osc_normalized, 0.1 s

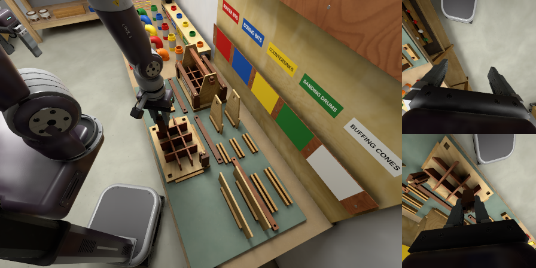R 236 -331 182, 1 1 -100, 5 100 1, 27. L 376 173 300, 0 0 -100, 0 100 0, 94. Base. Camera -134 -513 679, 55 7 -83, 13 -99 0

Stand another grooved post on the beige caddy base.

[-0.138, -0.037, -0.002, -0.004, 0.006, 0.147, 0.65, -0.002, 0.001, 0.001, 0.000, 0.000, 0.000, -1.00, 0.000, 0.000, 0.000]
